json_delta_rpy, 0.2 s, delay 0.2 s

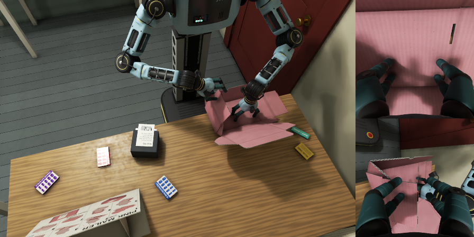R 372 -13 152, -2 74 -67, -1 67 74, 49, tips 19 -33 131, 19 32 131, -19 32 131, -19 -30 130. L 453 117 16, 0 0 -100, 1 100 0, 85, tips 19 50 131, 19 -51 131, -19 -51 131, -19 50 131. Base. Camera 1014 -392 1140, -48 13 -87, 26 97 0

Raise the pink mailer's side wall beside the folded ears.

{"right": {"position": {"x": 13.9, "y": -32.0, "z": 8.1}, "rotation": {"roll": -5.1, "pitch": -0.1, "yaw": 0.3}, "grip": 0.63, "thumb": {"thumb_x": -0.3, "thumb_y": -4.6, "thumb_z": -0.5}, "index": {"index_x": 0.0, "index_y": 2.1, "index_z": 0.1}, "middle": {"middle_x": 0.0, "middle_y": 2.6, "middle_z": 0.1}, "ring": {"ring_x": 0.0, "ring_y": 2.6, "ring_z": 1.1}}, "left": {"grip": 0.74}}
